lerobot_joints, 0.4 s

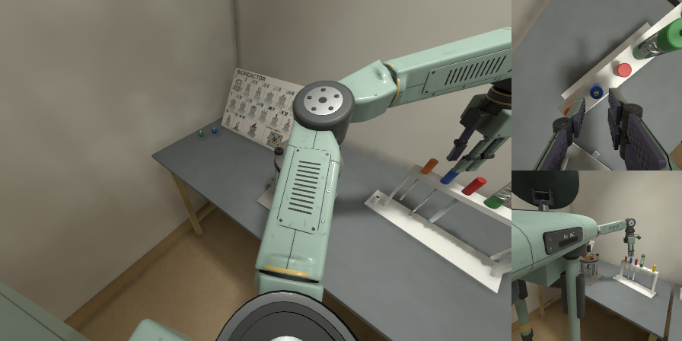R joints -12 113 80 74 70 96 3, 738 -304 1046, 6 -15 -99, -93 -36 0, 28. Torso joints 618. Base. Head 22 45. Camera 232 30 1351, 66 26 -70, 37 -93 0
{"j1.pos": -12.1, "j2.pos": 112.6, "j3.pos": 79.5, "j4.pos": 73.9, "j5.pos": 70.2, "j6.pos": 96.2, "j7.pos": 2.6, "grip.pos": 23, "t1.pos": 618.1, "forward.pos": 0.0, "left.pos": 0.0, "turn_left.pos": 0.0, "pan.pos": 21.7, "tilt.pos": 44.6}

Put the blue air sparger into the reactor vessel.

{"j1.pos": -12.5, "j2.pos": 109.7, "j3.pos": 81.7, "j4.pos": 77.0, "j5.pos": 72.3, "j6.pos": 92.6, "j7.pos": 1.3, "grip.pos": 23, "t1.pos": 618.1, "forward.pos": 0.0, "left.pos": 0.0, "turn_left.pos": 0.0, "pan.pos": 21.7, "tilt.pos": 44.6}
